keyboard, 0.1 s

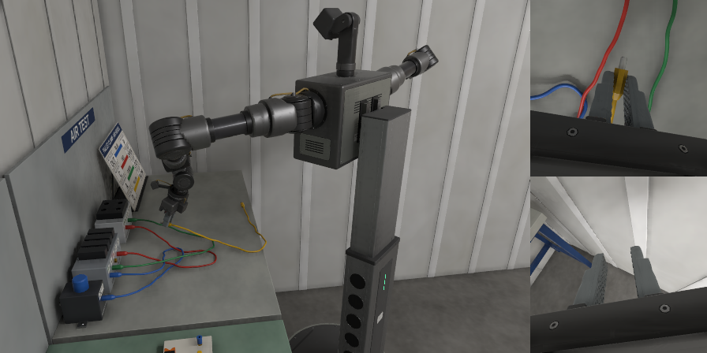R 348 542 2046, -56 64 53, 69 0 72, 28. L -358 723 1330, -37 92 14, 35 0 94, 13. Base. Camera 1710, 0 38 93, 100 0 0

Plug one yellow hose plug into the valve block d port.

L> a14 f3 s17 q4 x13
